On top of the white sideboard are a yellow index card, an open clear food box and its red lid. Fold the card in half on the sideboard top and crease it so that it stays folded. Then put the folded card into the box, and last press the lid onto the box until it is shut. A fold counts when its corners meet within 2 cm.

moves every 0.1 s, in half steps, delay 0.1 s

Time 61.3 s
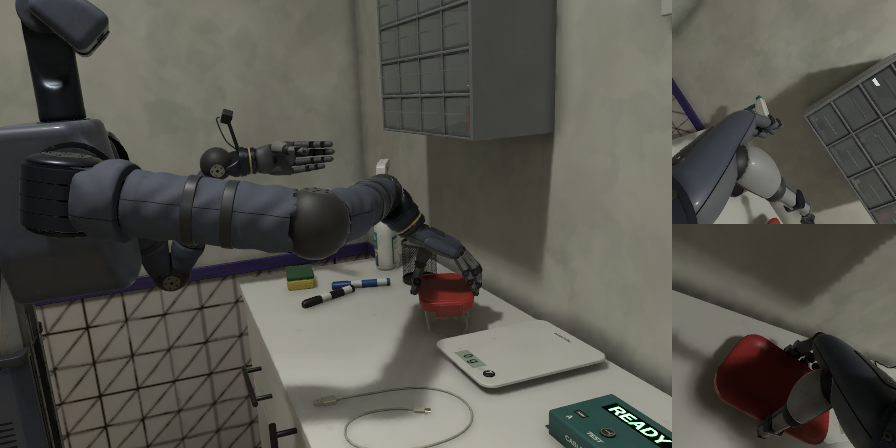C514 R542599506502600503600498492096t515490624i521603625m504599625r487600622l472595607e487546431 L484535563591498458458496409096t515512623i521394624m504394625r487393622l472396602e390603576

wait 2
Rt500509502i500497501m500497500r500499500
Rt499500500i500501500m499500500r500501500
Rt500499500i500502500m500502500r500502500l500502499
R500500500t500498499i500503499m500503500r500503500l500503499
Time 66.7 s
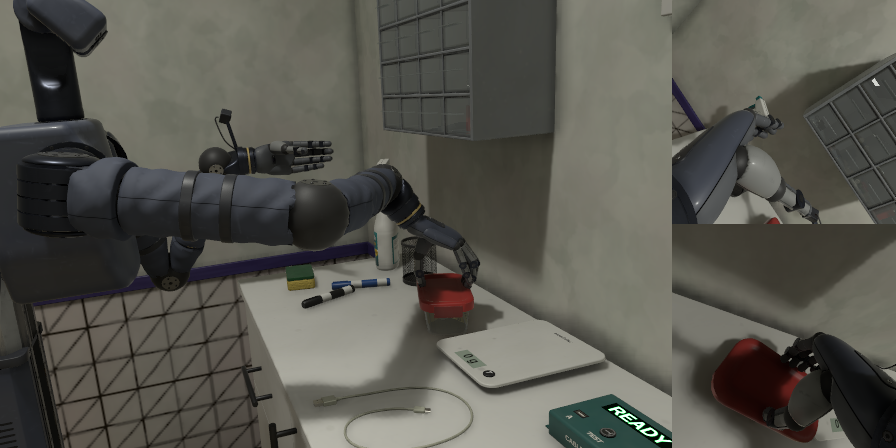C514 R542595506501600501600499492066t515506624i521587625m504587625r487588622l472589609e488543432 L483534562591497458458496409096t515512623i521394624m504394625r487393622l472396602e390603576

R500542500
R500546500
R498550500
R498552500t501501501
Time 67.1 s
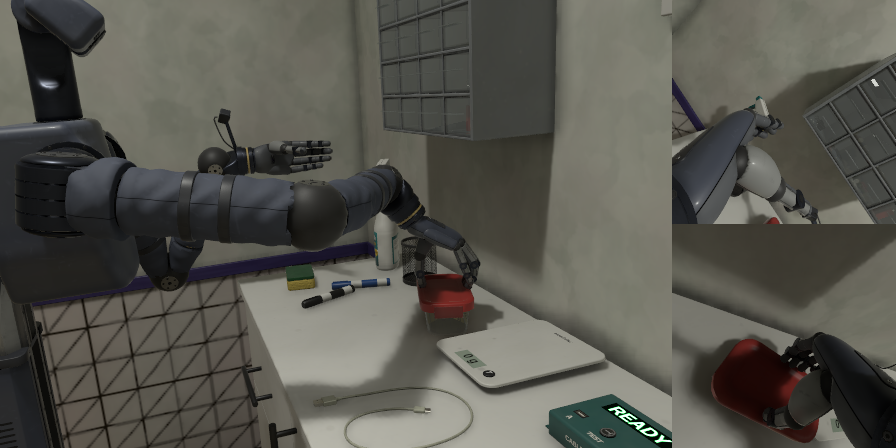C514 R542595506501600501600499491066t514506624i521587625m504587625r487588622l472589609e487544433 L483534562591497458458496409096t515512623i521394624m504394625r487393622l472396602e389603576

R498554500m501501502
R498556500
R498558500498500502500t502501500
Rt501500500m501500501
Rt501504500i500497500m500499501
Rt501509500i500495500m500498500
Rt501507500i500496500
Rt502505500i500497500m501499501
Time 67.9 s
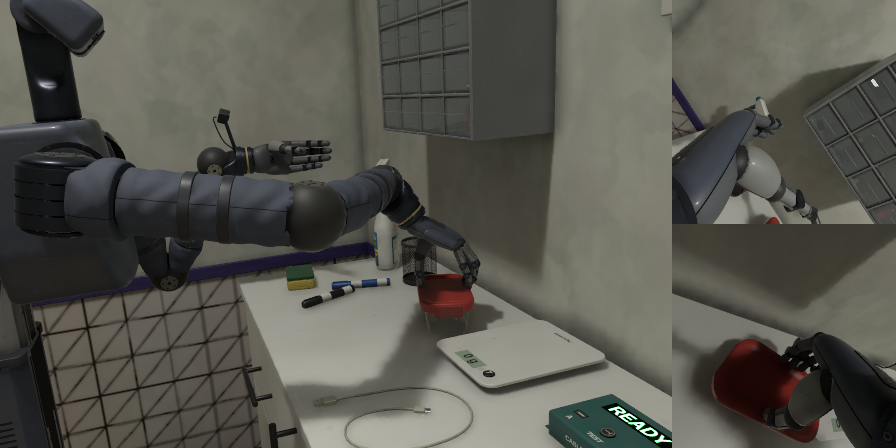C514 R542595506501600501600499491066t513506624i520587625m503587624r487588622l472589609e487544433 L483534562591497458458496409096t515512623i521394624m504394625r487393622l472396602e390603576

R498552498i500498500m501499501l500501500
R498532498t502500501i500501501m501502501r500503500l500503499
R500506498t501493502i500507501m501508502r500508500l500507497
R500480498t501487501i500508501m500511501r500511500l500508497
R500456498t501487499i500511499m500512500r500509500l500508497
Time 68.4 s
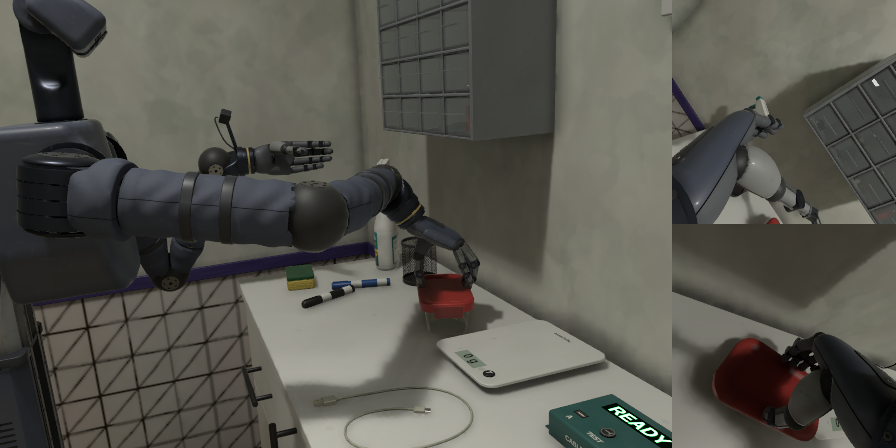C514 R542595506500600500600500492073t515503625i521591626m504591626r487593622l473593608e488543432 L484535563591498458458496409096t515512623i521394624m504394625r487393622l472396602e390603576

R498440500t500493499i500507499m500506499
R491442496e503470494
R479450490503500492500i500501500e501470472
R465458482507500485500l500501500e497484449
